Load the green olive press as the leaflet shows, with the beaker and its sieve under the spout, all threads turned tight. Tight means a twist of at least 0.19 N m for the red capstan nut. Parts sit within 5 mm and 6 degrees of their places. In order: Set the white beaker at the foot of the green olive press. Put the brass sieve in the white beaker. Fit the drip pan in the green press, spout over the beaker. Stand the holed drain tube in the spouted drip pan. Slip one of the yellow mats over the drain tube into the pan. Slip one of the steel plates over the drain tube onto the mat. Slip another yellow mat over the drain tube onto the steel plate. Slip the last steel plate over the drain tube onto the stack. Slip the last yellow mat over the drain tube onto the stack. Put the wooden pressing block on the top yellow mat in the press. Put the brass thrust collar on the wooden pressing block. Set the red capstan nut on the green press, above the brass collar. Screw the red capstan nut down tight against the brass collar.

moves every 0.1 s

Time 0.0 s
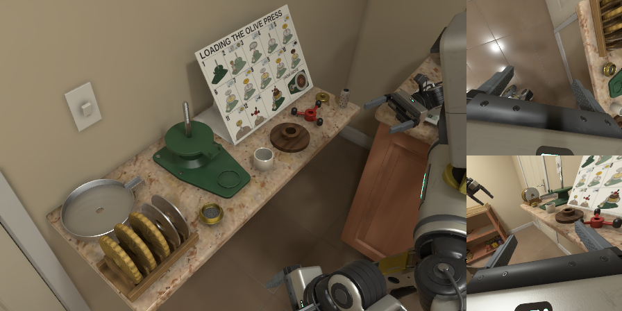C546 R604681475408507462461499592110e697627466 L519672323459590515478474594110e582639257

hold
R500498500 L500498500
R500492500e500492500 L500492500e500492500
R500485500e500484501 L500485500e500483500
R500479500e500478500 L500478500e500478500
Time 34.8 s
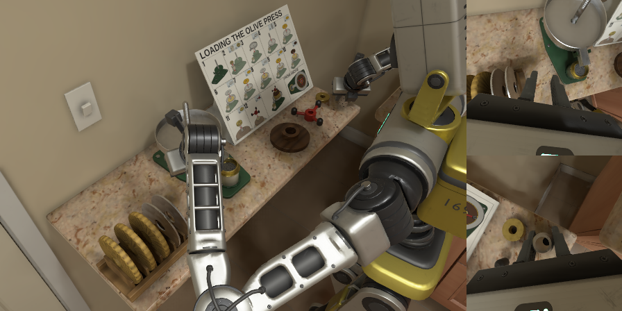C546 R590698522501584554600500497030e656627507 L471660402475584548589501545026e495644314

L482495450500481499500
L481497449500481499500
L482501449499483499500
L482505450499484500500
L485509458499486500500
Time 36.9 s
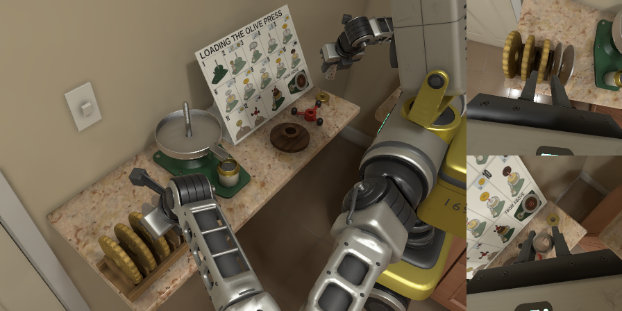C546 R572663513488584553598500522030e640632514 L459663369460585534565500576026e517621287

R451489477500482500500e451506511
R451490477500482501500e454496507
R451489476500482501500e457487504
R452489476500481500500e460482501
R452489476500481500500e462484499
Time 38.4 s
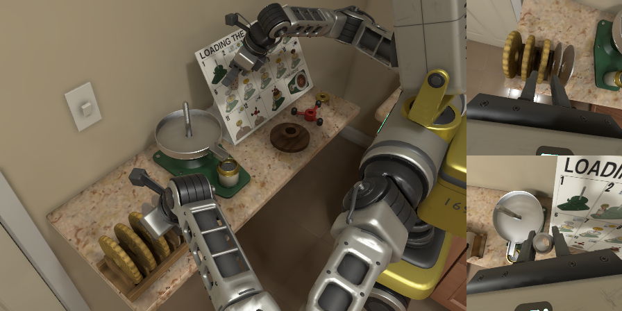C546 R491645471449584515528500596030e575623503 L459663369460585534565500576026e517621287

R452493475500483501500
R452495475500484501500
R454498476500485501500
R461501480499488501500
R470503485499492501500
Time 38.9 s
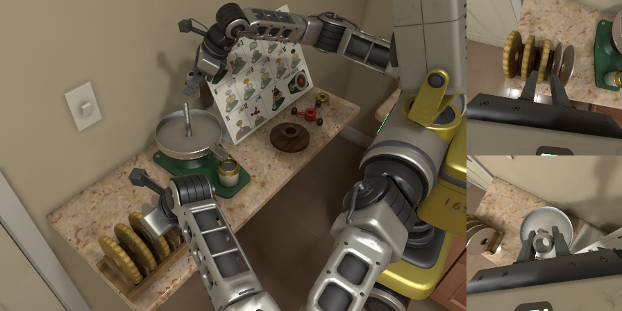C546 R466644458446584499499500600030e558620486 L459663369460585534565500576026e517621287

R484502493500496501500
R495501499
hold
hold
R500506500
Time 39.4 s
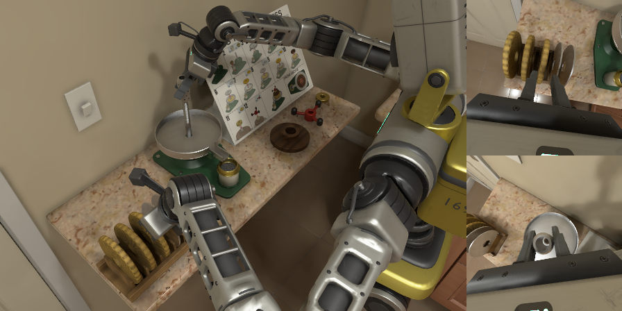C546 R462644456446584498495500600030e556620482 L459663369460585534565500576026e517621287

R500512500
R500516500
R500518500
R500525500
R500532500
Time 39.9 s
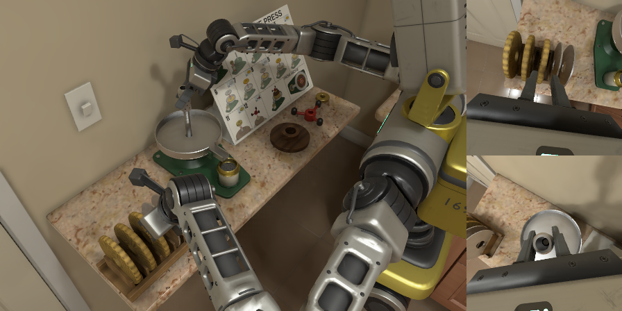C546 R462652456445584497496500600030e557625484 L459663369460585534565500576026e517621287

R500535500
R501535500
R501533500
R500528500
R500522499
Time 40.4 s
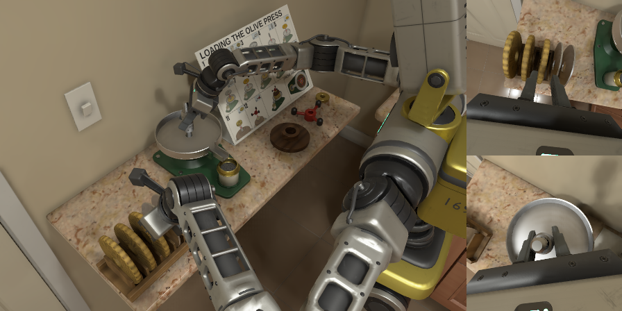C546 R462672456446584497496500600030e558635485 L459663369460585534565500576026e517621287

R500516500
R500508500
hold
hold
R500500500500500499517
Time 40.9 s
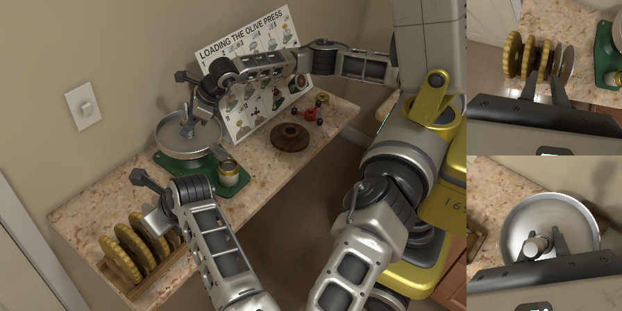C546 R462676456446584498496500600030e558637485 L459663369460585534565500576026e517621287

hold
hold
hold
R506494500 L498505501
R516484501 L495514503
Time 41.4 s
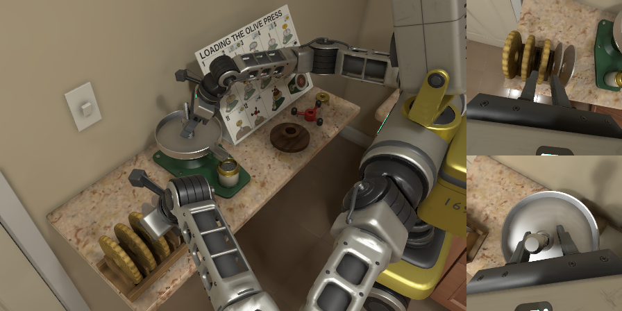C546 R464674456446584498496500600047e558636485 L459665369460585534565500576026e517621288

R526475502 L492521505499499499500
R533470502 L491522506
R538476504499500501500 L493519505
R544491508499500502500 L495515504
R547506512500501502500 L497510503500500501474
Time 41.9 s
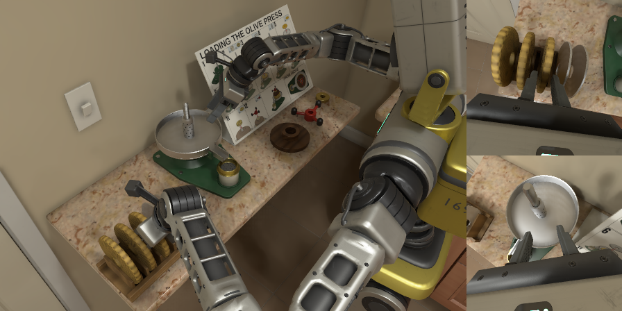C546 R484664459444583497496501600047e571633499 L455675372460586533564500577024e513627291

R547514514500501502500 L498504502
R546518514500501502538
R545519514500501502500
R545519513500501502500 L499501500
R545519513500501502500
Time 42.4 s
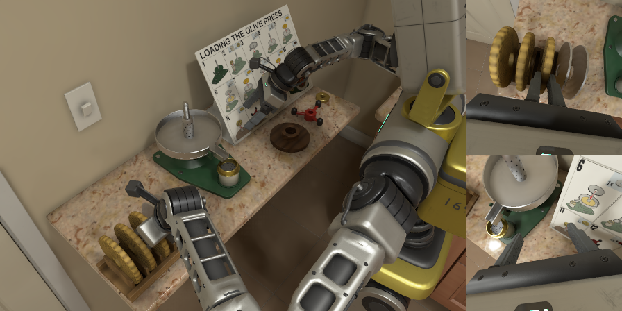C546 R509673466440580499498500600085e594640512 L455675372460585533564501577014e512628291

R544519514500501502500
R544519514500501502500
R544519513500501502500
R544519513
R539518512499501501500
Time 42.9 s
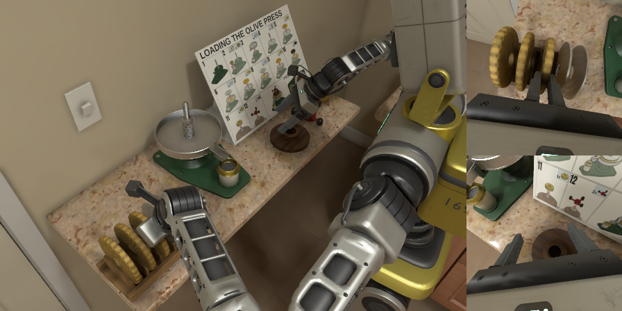C546 R533683474437577500500500600085e624641515 L455675372460585533564501577014e512628291

R531516510
R520511506500500501500
R509505503
hold
R499500500
